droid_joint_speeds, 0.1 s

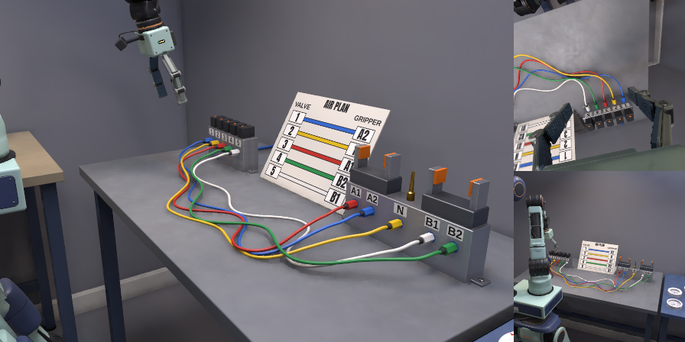R joints -34 20 -8 103 -5 44 30, 517 217 212, 25 0 -97, 0 100 0, 120. Torso joints 393. Base. Camera 19 -992 422, 51 80 -31, 84 -54 0

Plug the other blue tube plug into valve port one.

done
